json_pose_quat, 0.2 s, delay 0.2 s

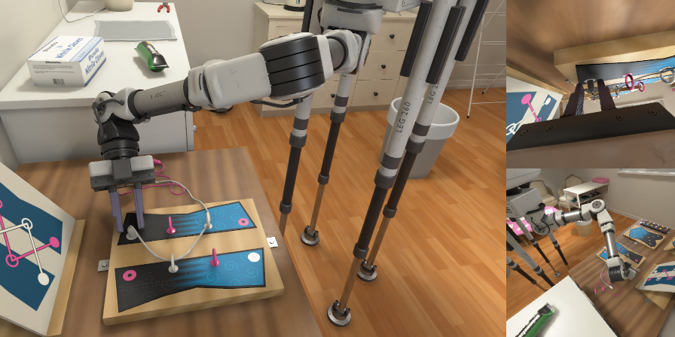R 806 -81 41, 38 64 -67, -86 50 -1, 26. Base. Camera 1027 369 505, -64 -50 -58, -65 76 6
{"arm": {"position": [0.806, -0.081, 0.041], "rotation": [0.354, -0.458, 0.791, 0.197], "gripper": 0.026}, "base": [0.000, 0.000, 0.000]}

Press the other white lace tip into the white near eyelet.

{"arm": {"position": [0.800, -0.090, 0.056], "rotation": [0.342, -0.477, 0.789, 0.184]}}
